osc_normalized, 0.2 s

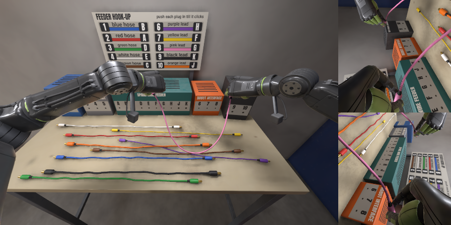R 591 -265 235, 76 -15 -63, 22 98 3, 1, tips 17 36 124, 16 59 125, 7 45 63, -10 43 56, -22 42 51. L 571 72 260, 76 21 -62, -30 95 -3, 3, tips 17 -34 124, 16 -59 126, 7 -45 62, -10 -43 55, -22 -42 51. Base. Camera 107 -1 515, 79 1 -62, 1 -100 0

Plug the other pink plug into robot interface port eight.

[0.137, -0.011, -0.198, -0.006, 0.060, 0.096, 0.99, 0.000, 0.000, 0.000, 0.000, 0.000, 0.000, 0.000, 0.000, 0.000, 0.000, 0.000, 0.000, 0.000, 0.000, 0.000, 0.158, -0.081, -0.222, 0.007, 0.061, -0.140, 1.00, -0.001, -0.031, -0.013, 0.007, 0.037, -0.023, 0.000, 0.000, 0.000, 0.000, 0.000, 0.000, 0.000, 0.000, 0.000, 0.000, 0.000, 0.000]
